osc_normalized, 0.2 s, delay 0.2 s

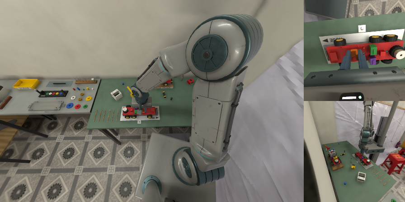R 284 324 71, 0 0 -100, -31 95 0, 17. Base. Camera -9 187 675, 52 14 -84, 28 -96 1

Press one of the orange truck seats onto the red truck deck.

[0.008, -0.003, 0.002, 0.000, 0.000, 0.000, 1.00, 0.000, 0.000, 0.000]
